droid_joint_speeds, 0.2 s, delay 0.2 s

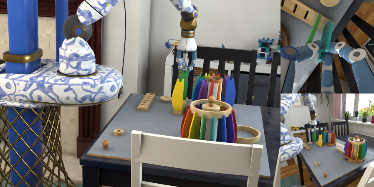R joints -23 39 21 95 -17 49 -40, 452 308 149, -1 1 -100, -1 100 1, 6, tips 0 -14 147, 7 5 148, -9 5 147. Torso joints 523. Base. Camera 632 -1666 640, -18 94 -29, 98 20 4

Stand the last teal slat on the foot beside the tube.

[0.07, -0.33, 0.12, -0.19, 0.15, 0.51, -0.10, 0.74, 0.000, 0.067, -0.058, -0.071, -0.038, -0.098, 0.072, -0.041, -0.096, 0.000, 0.000, 0.000, 0.00]
